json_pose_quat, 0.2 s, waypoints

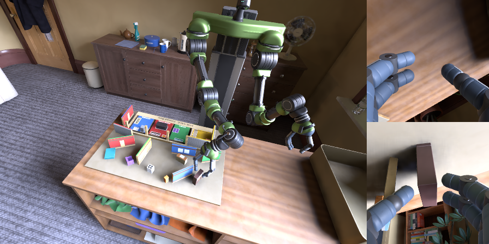R 762 15 82, 49 -16 -86, 36 93 4, 32, tips 0 -25 146, 12 24 147, -12 24 147. L 543 450 191, 31 15 -94, 51 81 30, 30, tips 0 24 145, 12 -23 147, -12 -23 147. Base. Camera 1240 3 825, -72 -16 -68, -28 96 8
{"right": {"position": [0.762, 0.015, 0.082], "rotation": [0.264, 0.182, 0.947, -0.032], "gripper": 0.032, "thumb": [0.000, -0.025, 0.146], "index": [0.012, 0.024, 0.147], "middle": [-0.012, 0.024, 0.147]}, "left": {"position": [0.543, 0.450, 0.191], "rotation": [0.127, 0.288, 0.942, 0.118], "gripper": 0.030, "thumb": [0.000, 0.024, 0.145], "index": [0.012, -0.023, 0.147], "middle": [-0.012, -0.023, 0.147]}, "base": [0.000, 0.000, 0.000]}

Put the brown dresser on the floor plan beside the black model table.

{"right": {"position": [0.762, 0.015, 0.071], "rotation": [0.264, 0.182, 0.947, -0.031]}, "left": {"position": [0.542, 0.450, 0.191], "thumb": [0.000, 0.024, 0.146]}}
